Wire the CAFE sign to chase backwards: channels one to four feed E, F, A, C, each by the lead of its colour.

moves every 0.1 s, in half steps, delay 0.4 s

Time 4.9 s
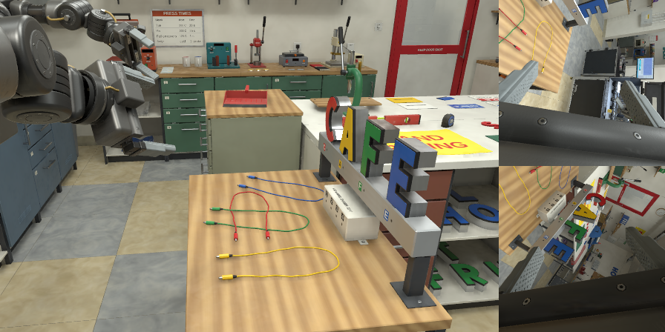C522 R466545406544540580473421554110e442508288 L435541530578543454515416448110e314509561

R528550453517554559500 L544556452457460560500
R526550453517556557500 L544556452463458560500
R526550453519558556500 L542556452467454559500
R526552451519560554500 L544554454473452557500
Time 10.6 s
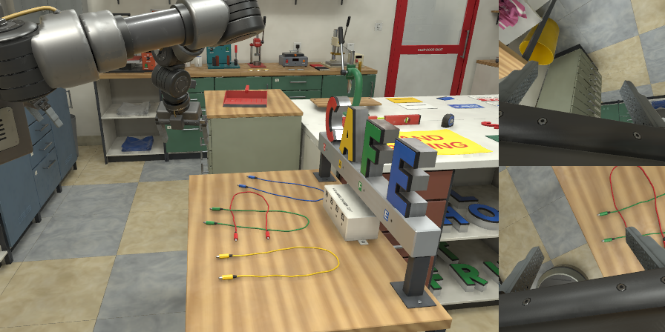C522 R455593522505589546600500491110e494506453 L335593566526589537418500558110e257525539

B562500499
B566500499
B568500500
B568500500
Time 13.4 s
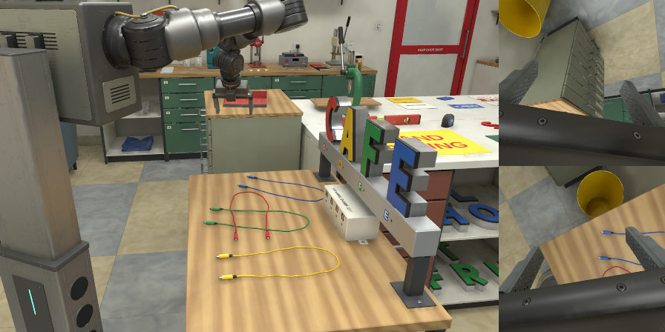C522 R485593603504589545600500491110e524505535 L365593648526589537418500558110e287525621

R517592462494416499460e515542468
R515586466494414499468e507542483 Le500498500
R513582467494412497500e500550498
R515584464496412496500e493548515
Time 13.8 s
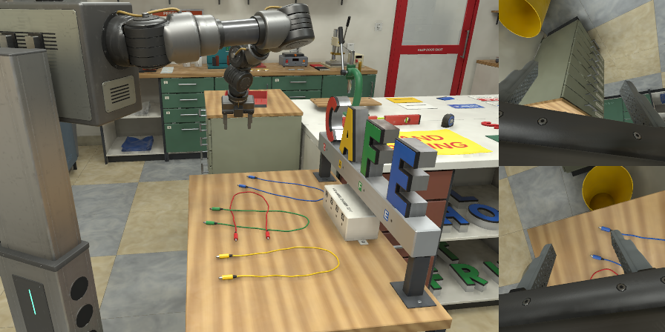C522 R489609598493590542599500516067e529515528 L365593648526589537418500558110e287525621

R517592462495414494500e485548530
R515594466497430494500e481552534
R510586475498448496500
R501568486500470498500
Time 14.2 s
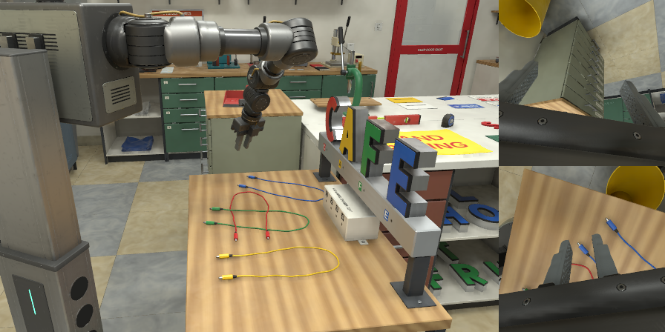C522 R492625592474592528573500568028e531524524 L365593648526589537418500558110e287524621

R495548494
R494524499
hold
hold
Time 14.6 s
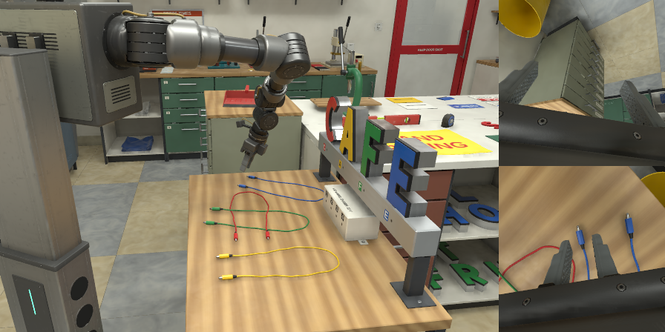C522 R495643586467593513537500593028e527534530 L365593648526589537418500558110e287524621

R500500500
hold
R502510498
R505524491500502500500
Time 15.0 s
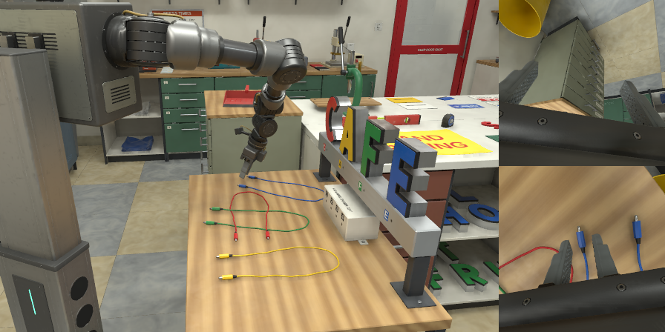C522 R494648585467593512535500594028e525538532 L365593648526589537418500558110e287524621

R505540489500504500500
R499546494
R494542501500502500500
R492532503
R492520501
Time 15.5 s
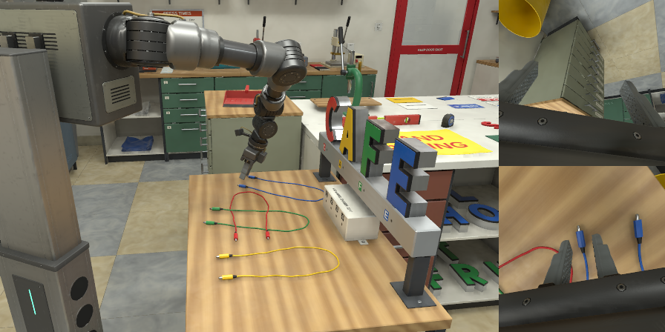C522 R494650585467593513535500594028e525540532 L365593648526589537418500558110e287524621

R496508500
hold
hold
R500500500500500500472
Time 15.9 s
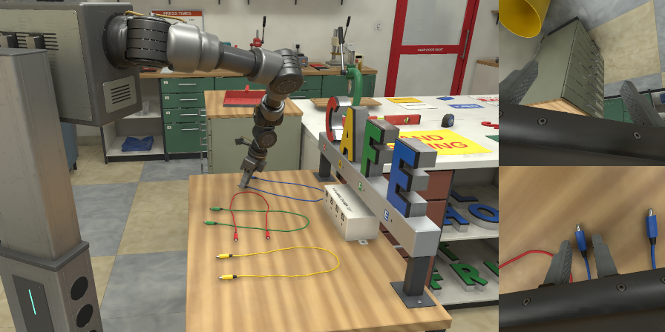C522 R494658584467593513537500593028e523546533 L365593648526589537418500558110e287524621

hold
hold
hold
hold
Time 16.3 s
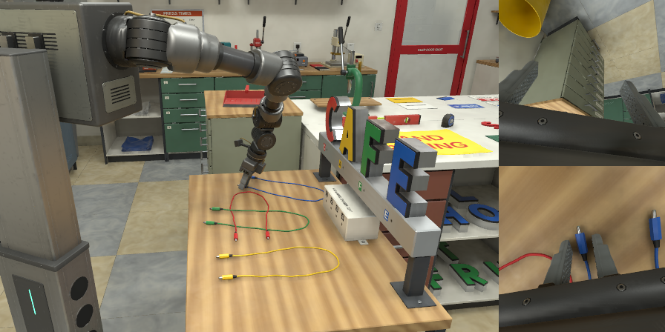C522 R493659584467593513537500593028e523547534 L365593648526589537418500558110e287524621

hold
hold
hold
R507478493500494500500
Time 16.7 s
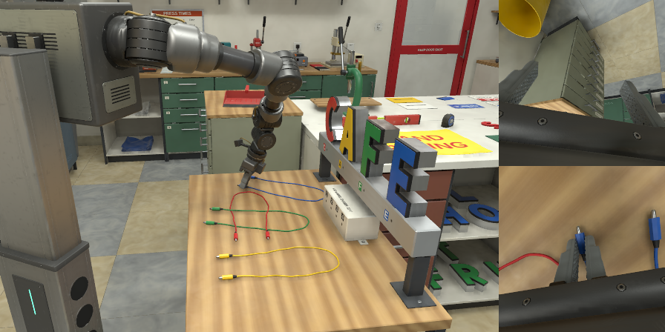C522 R493659585467594513537500593010e523547534 L365593648526589537418500558110e287524621

R515456487500484500500e516470482
R520446476500460500500e515462489
R519454466500436500500e505466508
R520464460500420500500e497472516
R520472460498416500500e490480525
R520482460498416500500e487490529
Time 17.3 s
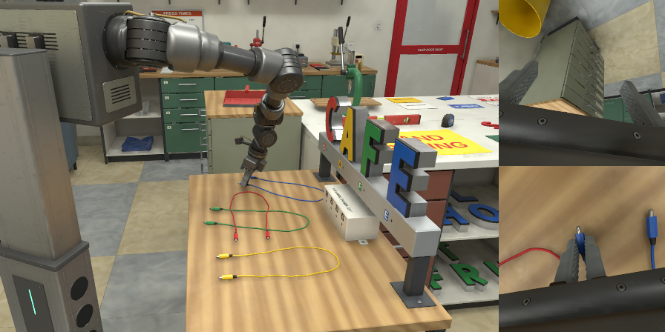C522 R495655583467594512533500594010e524544532 L365593648526589537418500558110e287524621

R521484462498418500500e485492530
R520488460500416500500e485492532
R521488462500416500500e485492530
R521488464500416500500e486494525
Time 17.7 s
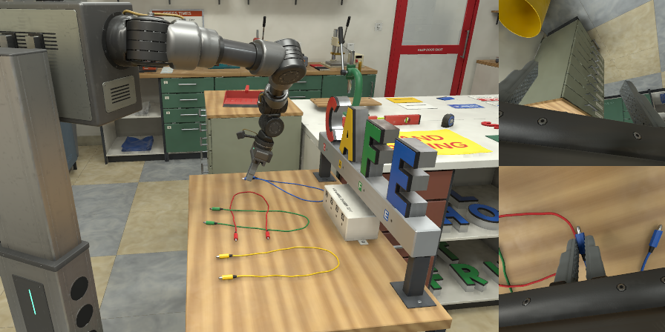C522 R499647576465594495485499599010e525538534 L365593648526589537418500558110e287524621

R521490466500416498500e490498519
R519490468500416498500e493500513
R521490470500416500500e495494511
R521490470498416500500
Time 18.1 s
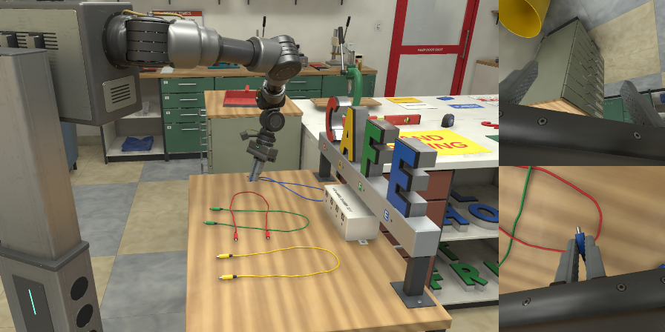C522 R503645569473593477435500576010e522536539 L365593648526589537418500558110e287524621

R523490470500416500500
R522490472500416500500
R524490472500418500500e511486485
R522490472500418500500e512490483
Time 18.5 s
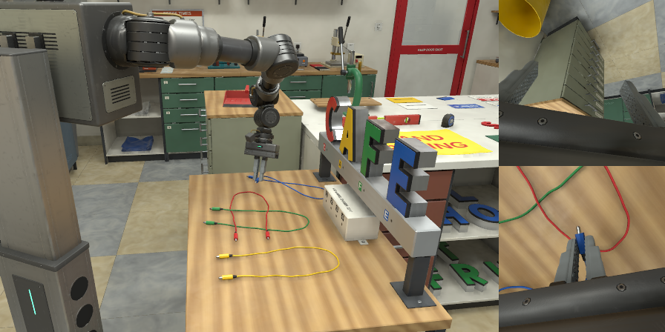C522 R507643563490594466404500529010e520536542 L365593648526589537418500558110e287524621

R522490472500418500500e516496476
R524488474500416500500e521494466
R524490474500418500500
R522488474500418500500
